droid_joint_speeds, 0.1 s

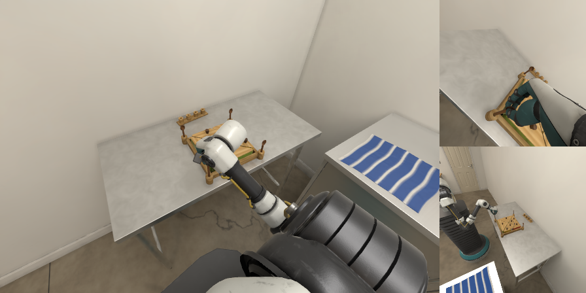R joints 2 24 131 19 -94 12, 411 -294 1002, 0 -3 -100, 100 4 0, 0, tips 15 38 124, 24 52 125, 6 54 125, -10 43 56, -22 42 50. Torso joints 427. Base. Head -40 46. Camera 54 -56 1530, 53 -44 -72, -64 -77 0

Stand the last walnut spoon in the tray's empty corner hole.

[-0.10, -0.07, -0.08, -0.08, 0.16, -0.07, 1.00, 0.000, 0.000, 0.000, 0.000, 0.000, 0.000, 0.000, 0.000, 0.000, 0.000, 0.000, 0.000, 0.000, 0.000, 0.000, 0.000, 0.000, 0.000, 0.00, 0.00, 0.00]
